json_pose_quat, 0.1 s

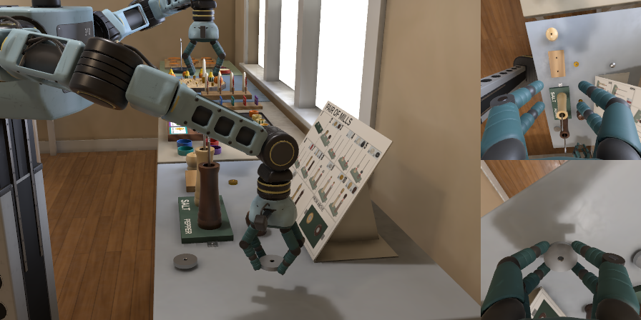R 580 -280 69, 0 0 -100, -98 21 -1, 30, tips 19 -23 130, 19 23 130, -19 23 131, -19 -23 130. L 354 298 341, 0 0 -100, 99 13 0, 50, tips 19 33 131, 19 -33 131, -19 -33 131, -19 33 131. Base. Camera 606 -1130 542, -10 95 -31, 99 11 1
{"right": {"position": [0.580, -0.280, 0.069], "rotation": [0.002, -0.627, 0.779, -0.002], "gripper": 0.030, "thumb": [0.019, -0.023, 0.130], "index": [0.019, 0.023, 0.130], "middle": [-0.019, 0.023, 0.131], "ring": [-0.019, -0.023, 0.130]}, "left": {"position": [0.354, 0.298, 0.341], "rotation": [0.000, 0.658, 0.753, 0.000], "gripper": 0.050, "thumb": [0.019, 0.033, 0.131], "index": [0.019, -0.033, 0.131], "middle": [-0.019, -0.033, 0.131], "ring": [-0.019, 0.033, 0.131]}, "base": [0.000, 0.000, 0.000]}

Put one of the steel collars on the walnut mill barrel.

{"right": {"position": [0.558, -0.245, 0.126], "rotation": [0.000, -0.627, 0.779, 0.000], "gripper": 0.016, "thumb": [0.018, -0.014, 0.127], "index": [0.019, 0.007, 0.125], "middle": [-0.019, 0.006, 0.125], "ring": [-0.019, -0.005, 0.125]}, "left": {"thumb": [0.019, 0.033, 0.132]}}
